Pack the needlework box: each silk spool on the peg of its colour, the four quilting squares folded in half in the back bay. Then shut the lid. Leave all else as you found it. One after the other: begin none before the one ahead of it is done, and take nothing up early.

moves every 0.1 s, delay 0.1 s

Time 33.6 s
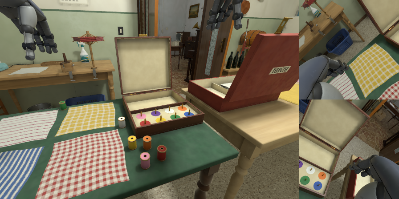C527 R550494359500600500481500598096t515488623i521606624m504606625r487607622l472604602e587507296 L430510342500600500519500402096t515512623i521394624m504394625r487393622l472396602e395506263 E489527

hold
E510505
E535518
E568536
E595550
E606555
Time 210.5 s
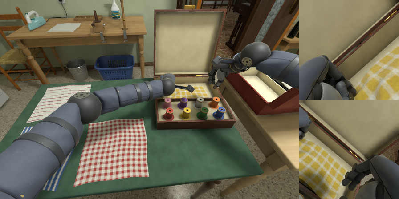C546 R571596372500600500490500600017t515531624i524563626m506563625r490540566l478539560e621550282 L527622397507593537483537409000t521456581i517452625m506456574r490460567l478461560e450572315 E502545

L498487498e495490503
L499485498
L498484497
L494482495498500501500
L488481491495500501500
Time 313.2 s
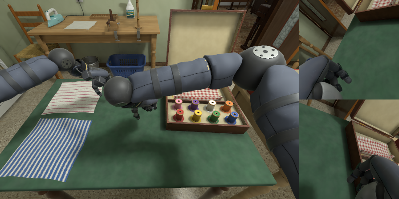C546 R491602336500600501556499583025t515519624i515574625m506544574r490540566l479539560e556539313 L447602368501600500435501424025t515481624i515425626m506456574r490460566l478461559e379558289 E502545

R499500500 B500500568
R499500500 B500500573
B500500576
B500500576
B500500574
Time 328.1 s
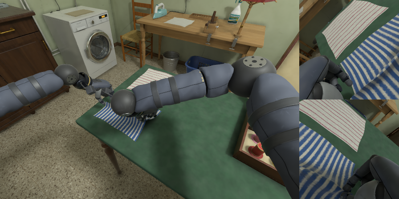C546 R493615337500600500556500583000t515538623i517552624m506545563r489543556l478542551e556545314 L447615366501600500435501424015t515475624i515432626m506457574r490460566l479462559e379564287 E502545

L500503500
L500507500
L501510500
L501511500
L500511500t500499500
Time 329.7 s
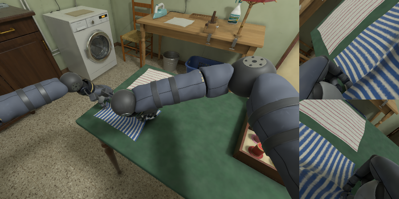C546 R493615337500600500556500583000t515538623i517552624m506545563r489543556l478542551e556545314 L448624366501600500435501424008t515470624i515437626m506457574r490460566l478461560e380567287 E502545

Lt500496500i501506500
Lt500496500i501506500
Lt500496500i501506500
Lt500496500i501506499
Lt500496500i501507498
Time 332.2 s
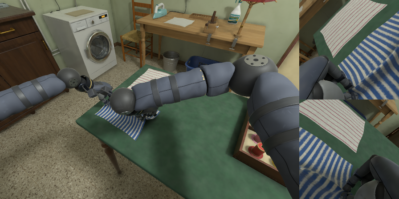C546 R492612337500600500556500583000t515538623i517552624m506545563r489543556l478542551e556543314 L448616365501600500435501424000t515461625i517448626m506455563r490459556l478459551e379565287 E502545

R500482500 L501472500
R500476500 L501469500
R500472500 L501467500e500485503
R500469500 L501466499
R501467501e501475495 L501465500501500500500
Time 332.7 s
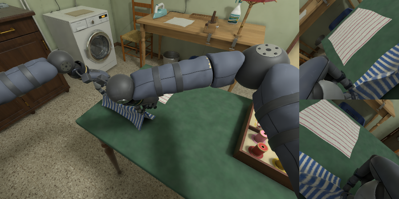C546 R492599338500600500556500583000t515538623i517552624m506545563r489543556l478542551e557536313 L448599365501600501435501424000t515461625i517448626m506455563r490457556l478459551e379558288 E502545

R501466502501500499500e499466492 L501465502502500499500
R502464503503500497500e498468491 L502463504503500497500
R503462504505500496500e497465488 L503462505503501496500
R504462506506500496500e497466487 L504462506504501496500
R504464506505500496500e498474489 L504464506505501497500
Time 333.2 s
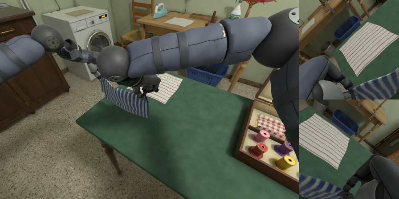C546 R494579340505600507556492582000t515538623i517552624m506545563r489543556l478542551e556518307 L450579368506600506435509425000t515461625i517448626m506455563r490457556l478459551e379552290 E502545

R503471505504500497500e499481491 L503471504504500497500
R502481503503500498500e499484492 L502480503502500498500
R501490501502500499500e499489494 L501490502501500499500
hold
hold
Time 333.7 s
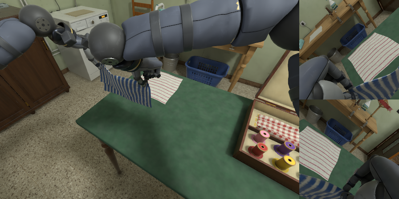C546 R495570342508599512556486582000t515538623i517552624m506545563r489543556l478542551e556511304 L451570370509599510435514426000t515461625i517448626m506455563r490457556l478459551e380550290 E502545

hold
hold
R500500500
hold
hold
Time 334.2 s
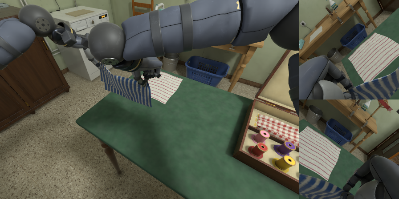C546 R495570342508599511556486582000t515538623i517552624m506545563r489543556l478542551e556511304 L451570370509599510435514426000t515461625i517448626m506455563r490457556l478459551e380550290 E502545

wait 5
B500500499
B500500492
B500500479
R502500500 L502499500 B500500466
B500500454
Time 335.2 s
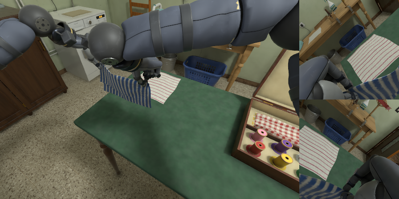C546 R495570342508599511556486582000t515538623i517552624m506545563r489543556l478542551e557511303 L451570370509599510435514426000t515461625i517448626m506455563r490457556l478459551e382550292 E502545

L503499501 B500500444
L502500500500501500500 B500500436
R501499500 L501500500 B500500431
L501500500 B500500427
B500500424
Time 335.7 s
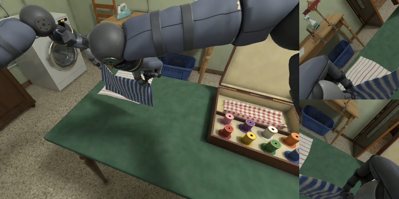C546 R495570342508599511556486582000t515538623i517552624m506545563r489543556l478542551e559511302 L451570370509599510434514426000t515461625i517448626m506455563r490457556l478459551e383550294 E502545

R501500499 B500500424
B500500427
B500500432
B500500438
B500500447
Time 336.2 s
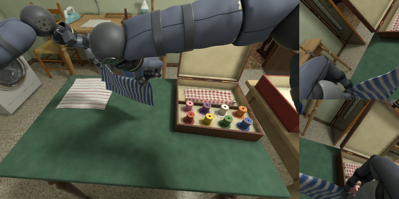C546 R495570342508599511556486582000t515538623i517552624m506545563r489543556l478542551e558511302 L451570370509599510434514426000t515461625i517448626m506455563r490457556l478459551e382550293 E502545

B500500458
R499500500 L498499499 B500500470
B500500482
L498500499
R498500499 L498500499
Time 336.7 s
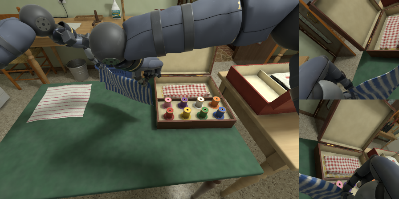C546 R495570342508599511556486582000t515538623i517552624m506545563r489543556l478542551e556511304 L451569370509599510434514426000t515461625i517448626m506455563r490457556l478459551e380550291 E502545

hold
L500500500
hold
hold
R500499500 L500500500500499500500
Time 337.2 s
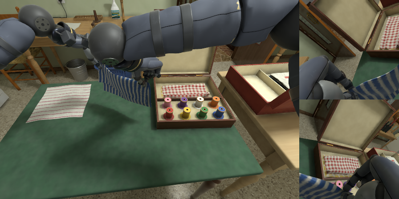C546 R495570342508599511556486582000t515538623i517552624m506545563r489543556l478542551e556511304 L451570370509599510434514426000t515461625i517448626m506455563r490457556l478459551e380550290 E502545

hold
hold
hold
hold
hold
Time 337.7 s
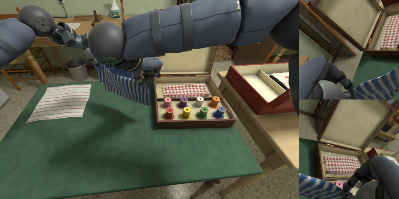C546 R495570342508599511556486582000t515538623i517552624m506545563r489543556l478542551e556511304 L451570370509599510435514426000t515461625i517448626m506455563r490457556l478459551e380550290 E502545

R499501502500498500500 L497501499500498500500
R497502505500495500500 L494502497500495500500
R495505509500491500500 L489505495500491500500
R494507513500488500500 L484506494500488500500
R493509515500485500500 L482508493500485500500
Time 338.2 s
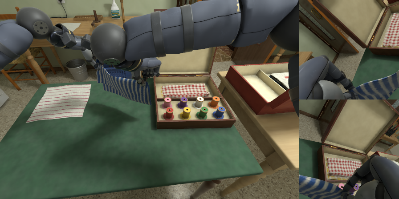C546 R493571345507599512547486587000t515538623i517552624m506545563r489543556l478542551e557512305 L447571368508599511443514419000t515461625i517448626m506455563r490457556l478459551e377550286 E502545

R491510517500484500500 L482510492500484500500
R490512517500484500500 L482512491500484500500
R490514518500484501500 L483514490500484500500
R491516518500484501500 L484517490500485501500
R491519518500485501500 L486519490499485501500
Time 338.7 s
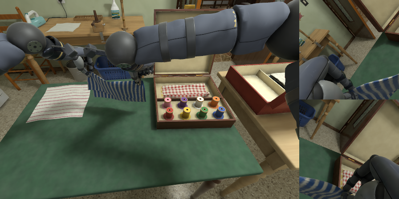C546 R488578354503599513520487597000t515538623i517553624m506545563r489543556l478542551e560519308 L437578364505599513469514406000t515461625i517448626m506455563r490457556l478459551e371552278 E502545

R492523517500485501500 L489523489499485500500
R493526514500485500500 L492526488499485500500
R494526507499488500500 L494526487498488501500
R496525500498492501500 L496525485498492501500
R499524492498495501500 L499524483498495500500
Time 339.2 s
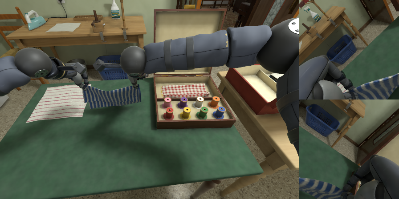C546 R484591361500599511494489599000t515538623i517553624m506545563r489543556l478542551e562528311 L432591357500599512493512401000t515461625i517448626m506455563r490457556l478459551e369555273 E502545

R501522485498498500500 L501522481498498500500
R502521480498500500500 L502522480497500500500e496501491
R503522478498500500500 L502522479497500500500e495499490
R503522478498500500500 L503521479498500500500e496503490
R502521478498500500500 L503521478498500500500e496504490
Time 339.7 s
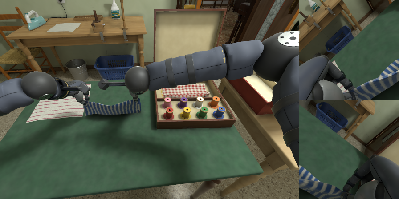C546 R485603352499600508491492599000t515538623i517553624m506545563r489543556l478542551e564532312 L432603346500600508496508400000t515461625i517448626m506455563r490457556l478459551e366557268 E502545

R502521478498500499500 L503521477497500500500
R503521478497500499500 L502521478
R502520478497500500500 L502521478498500500500
R502520479498500500500 L503519479497500500500
R502517480498500500500 L502517480
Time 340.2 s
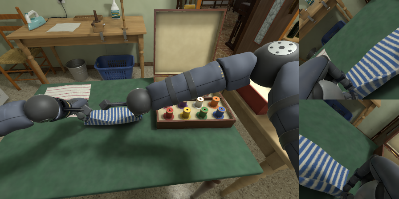C546 R486615339500600503491497600000t515538623i517552624m506545563r489543556l478542551e564538313 L434615334500600504496504400000t515461625i517448626m506455563r490457556l478459551e365559263 E502545

R502515482498500500500 L502516482498500500500
R502512485498500499500 L502513485498500500500
R501510488498500499500 L501509489
R501507492 L501506492499500500500
R501504495 L501504495
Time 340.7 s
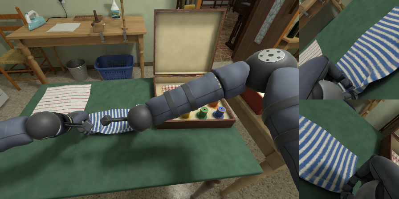C546 R487622331500600500491500600000t515538623i517552624m506545563r489543556l478542551e563541313 L435622326500600501497501400000t515461625i517448626m506455563r490457556l478459551e364560261 E502545

hold
hold
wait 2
Rt501509497i501493497m500499501 Lt501487496i501512496m500500501r500500501
R500500500t500500499i499502500m500499504r500499504l500499501 Lt500498498i499501499m500501505r500502503l500501501
Rt500490501i498513501m500498506r501498508l501499504 Lt500510499i498488500m500501509r500501505l501502505
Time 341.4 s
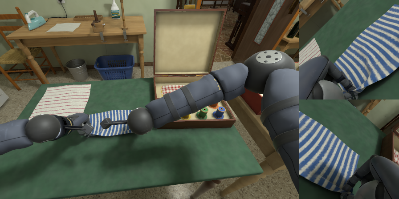C546 R487623330500600500491500600000t515539623i517553624m506545565r490542557l478542552e562541314 L435623325500600500497500400000t515463625i517448626m506456565r490458557l478459551e364560261 E502545

Rt500486501i498516501m500499509r500499505l501498505 Lt500513499i498484500m500499507r500501505l501502508
Rt500487501i499513501 Lt500513500i499483499m500500506
Rt500494501m500500504r500500502 Lt500507500i499491499m500500502r500500502
Rm500500502l500500502 Lm500500501r500500502
Rr500500502 Lm500501501r500500502
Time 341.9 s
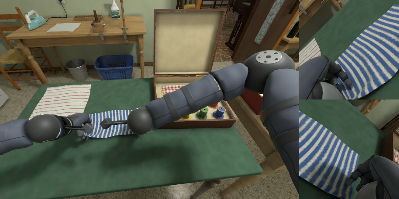C546 R487623330500600500491500600017t515524625i515569625m507543574r490541564l479540557e562541314 L435623325500600500497500400017t515476624i515431625m507456573r490459564l479461559e364560261 E502545

Rr500500502l500500502 Lr500500502
hold
Rr500499501 Lr500501501
Rl500499501 Lr500501501
hold
R500498500 L500498499
R500496500 L500496500
R500491501501500501500 L500491501501500500500
R500486502502500501500 L500486502502500500500
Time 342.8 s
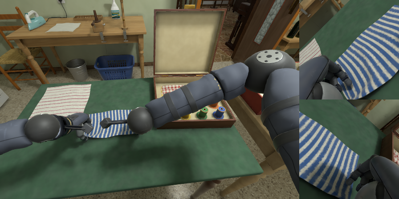C546 R487621330500600500491500600017t515524625i515569625m507543574r490540566l478539560e563540313 L435621325500600500497500400017t515476624i515431625m507457574r490460566l479461559e364560260 E502545

R500484506503500500500 L500484506503500500500
R499484512504500500500 L499484513504500500500
R498487521504500500500 L497488521504500500500
R497492529504500500500 L497491529504500500500
R497494533505500501500 L497494533505500500500
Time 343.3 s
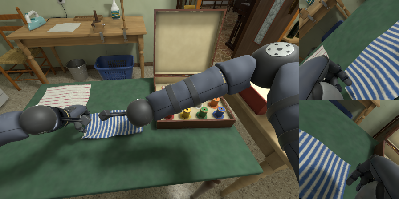C546 R486614338500600507491493599017t515524625i515569625m507543574r490540566l478539560e563536313 L434614332500600507497507400017t515476624i515431625m507457574r490460566l479461559e364559263 E502545

R497495532505500501500 L496495532505500500500
R497496526504500500500 L497496525504500500500
R498498517503500500500 L498497517503500500500
R499499509 L499499509e501497504
L500500503501500500500
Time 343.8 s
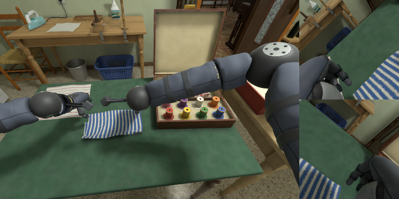C546 R485612352499599513491487599017t515524625i515569625m507543574r490540566l478539560e562537313 L432612346500599513497513401017t515476624i515431625m507457574r490460566l479461559e366560267 E502545

hold
hold
hold
R500502504 L500502503
R499505508501500500500 L499505506
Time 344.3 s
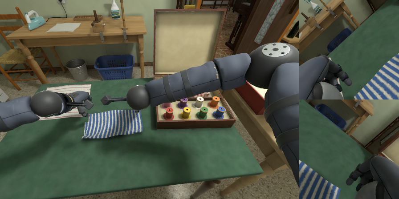C546 R484612352499599514491486599017t515524625i515569625m507543574r490540566l478539560e562537313 L432612347500599514497514401017t515476624i515431625m507457574r490460566l479461559e366559268 E502545

R497509514 L499509511501500500500
R496512518502499500500 L498512515502500500500
R496514520 L497514516502500500500
R497514519502499501500 L498513515502500500500
R498512514 L499512511
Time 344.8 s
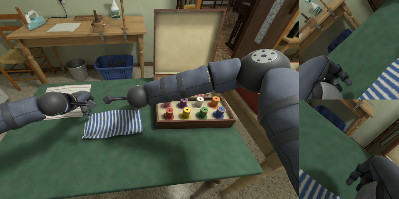C546 R483618361499599516490484598017t515524625i515569625m507543574r490540566l478539560e559543314 L431618354500599516496516401017t515476624i515431625m507457574r490460566l479461559e368562271 E502545

R499510508 L499511506501500500500
R499508503 L500509503
R499507501 L500507501
R500506500 L500505500
R501504500 L500504500
